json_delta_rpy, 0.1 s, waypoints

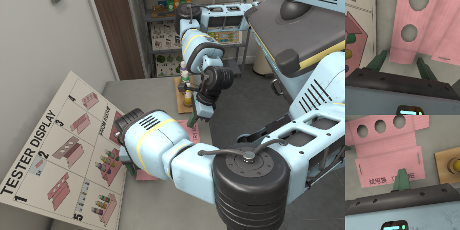R 423 65 48, 41 2 -91, 6 -100 1, 0. L 573 234 23, 1 1 -100, -100 -3 -1, 82. Base. Camera 437 568 594, 7 -71 -70, -100 -1 -9

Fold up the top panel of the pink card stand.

{"right": {"position": {"x": -0.1, "y": -0.1, "z": 0.1}}, "left": {"position": {"x": 0.2, "y": -0.4, "z": -13.9}, "rotation": {"roll": 0.2, "pitch": -0.5, "yaw": -0.4}}, "base": {"forward": 0.2, "left": 0.4, "turn_left": 0.0}}
